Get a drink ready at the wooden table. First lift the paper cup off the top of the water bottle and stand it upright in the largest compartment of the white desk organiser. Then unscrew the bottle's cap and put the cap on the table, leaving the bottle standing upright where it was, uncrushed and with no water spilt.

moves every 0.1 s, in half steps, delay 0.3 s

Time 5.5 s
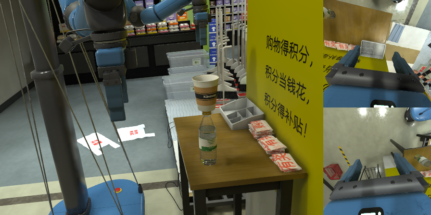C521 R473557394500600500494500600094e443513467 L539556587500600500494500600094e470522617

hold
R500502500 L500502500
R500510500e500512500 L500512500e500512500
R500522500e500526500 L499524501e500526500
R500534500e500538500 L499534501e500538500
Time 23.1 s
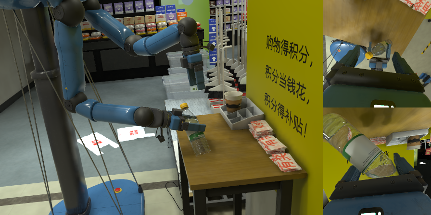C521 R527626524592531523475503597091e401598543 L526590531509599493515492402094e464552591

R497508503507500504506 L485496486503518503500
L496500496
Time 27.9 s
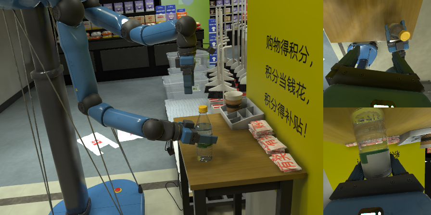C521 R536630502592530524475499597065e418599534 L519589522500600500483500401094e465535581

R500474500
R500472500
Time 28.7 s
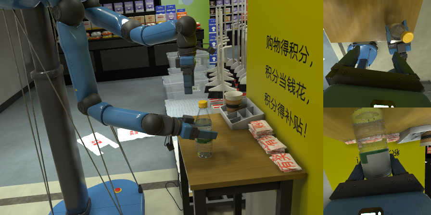C521 R536625502592531524474500597065e417599534 L519589522500600500484500401094e465535581

R479498546
R474500560
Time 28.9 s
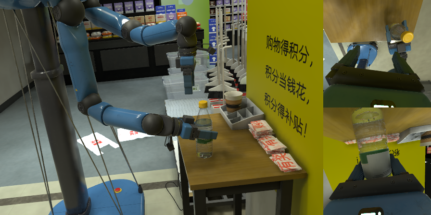C521 R536625502592531524474500597065e417599534 L519589522500600500484500401094e465535581

R472498565
R474498563
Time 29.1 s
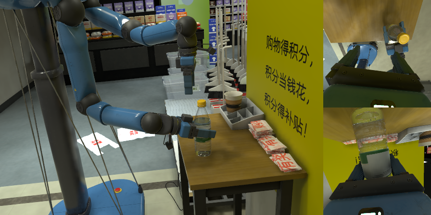C521 R535625506592531524475500597065e415599535 L519589522500600500484500401094e465535581

R479498549
R484498534
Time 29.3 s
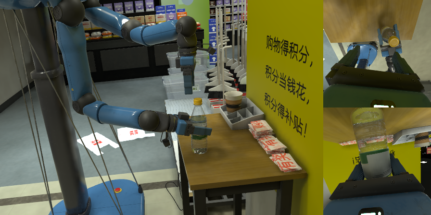C521 R532625513592531524475500597065e411599539 L519589522500600500484500401094e465535581

R491498522
R493500513
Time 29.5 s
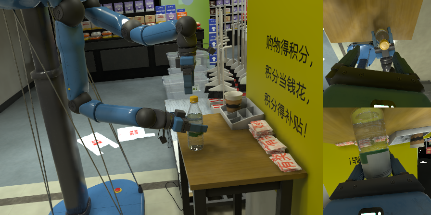C521 R529626520592531524475500597065e405599541 L519589522500600500484500401094e465535581

hold
hold
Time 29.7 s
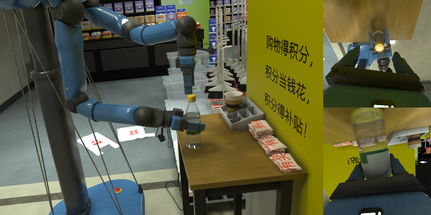C521 R528626523592531524474500597065e402598542 L519589522500600500483500401094e465535581

hold
L500510500500500500460
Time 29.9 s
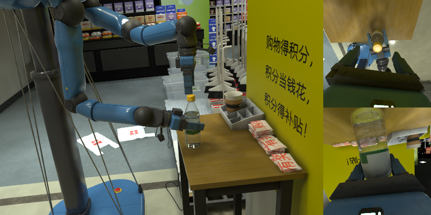C521 R527626524592531524474500597065e401598543 L519589522500600500483500401094e465535581

L501524499500500500460
L503528500500500500460
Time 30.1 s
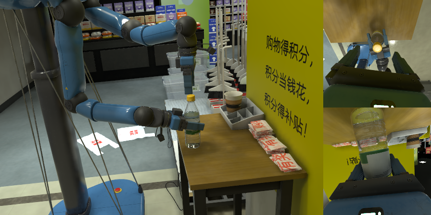C521 R527626524592531524474500597065e401598543 L519589522500600500483500401094e465535581

L503526500500500500460
L503520500
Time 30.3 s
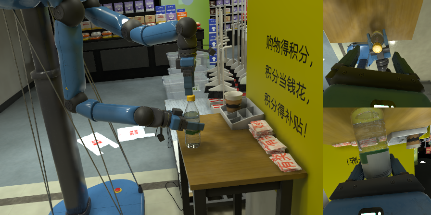C521 R527626524592531524474500597065e401598543 L519591522500600501483500401091e465535581

L500512500
hold
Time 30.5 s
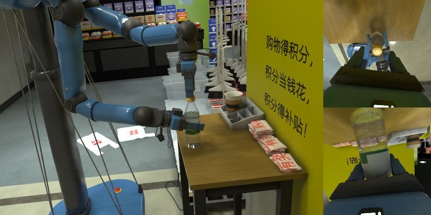C521 R527626524592531524474500597065e401598543 L519594522500600501483501401062e465534580

hold
hold
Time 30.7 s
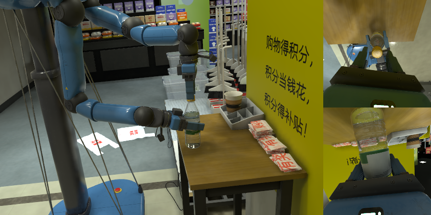C521 R527626524592531524474500597065e401598543 L520596522500600501483501401054e466532580

hold
hold
